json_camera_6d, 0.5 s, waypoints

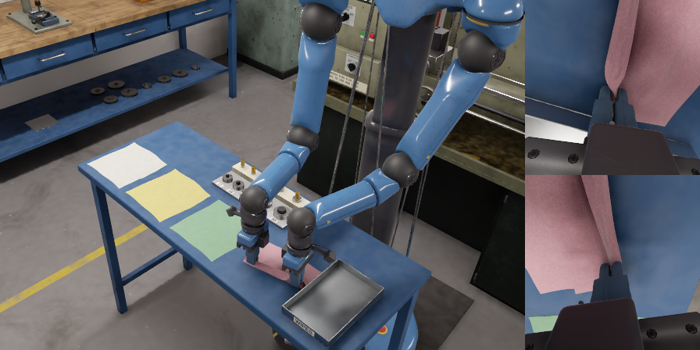R -30 248 1555, -3 80 59, -54 49 -68, 2. L 97 299 1491, -2 80 60, 54 -50 68, 7. Base. Camera 1141, 3 -80 -59
{"right": {"position": [-0.030, 0.248, 1.555], "rotation": [0.838, 0.344, -0.424, -0.545, 0.485, -0.684], "gripper": 0.002}, "left": {"position": [0.097, 0.299, 1.491], "rotation": [-0.839, -0.337, 0.428, 0.544, -0.497, 0.676], "gripper": 0.007}, "base": [0.000, 0.000, 0.000]}

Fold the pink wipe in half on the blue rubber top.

{"right": {"position": [-0.030, 0.248, 1.555], "rotation": [0.838, 0.344, -0.424, -0.545, 0.486, -0.683], "gripper": 0.000}, "left": {"position": [0.095, 0.299, 1.489], "rotation": [-0.842, -0.340, 0.419, 0.539, -0.493, 0.683], "gripper": 0.006}, "base": [0.000, 0.000, 0.000]}
